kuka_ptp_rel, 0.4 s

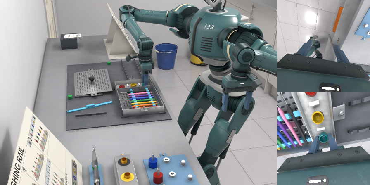R joints 97 43 -109 127 -95 75 -78, 340 -141 41, 0 0 -100, -32 -95 0, 29. L joints 135 100 -114 122 -86 111 -86, 293 442 172, 0 0 -100, 94 -34 0, 75. Torso joints 389. Base. Camera 1119 1200 785, -43 -78 -46, -87 49 -1

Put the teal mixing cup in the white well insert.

R: PTP_REL {A1 -0.61, A2 -0.13, A3 -0.37, A4 -0.18, A5 -0.80, A6 -0.39, A7 0.12}
R: GRIP(25.1)
